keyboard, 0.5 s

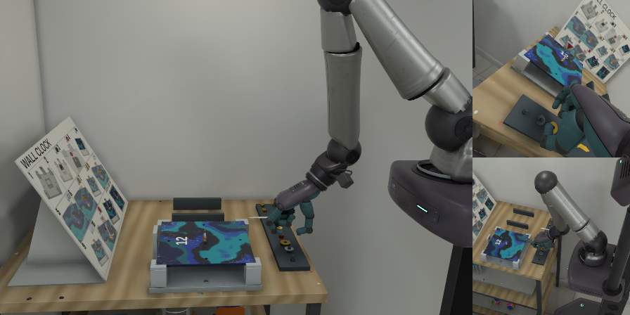R 142 460 919, -1 100 -1, -100 -1 -10, 17, tips 17 25 106, 17 70 107, 6 44 74, -10 40 66, -22 39 60. Base. Camera 1352, 1 28 96, 100 -4 0

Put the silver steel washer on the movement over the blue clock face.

> f1 s1
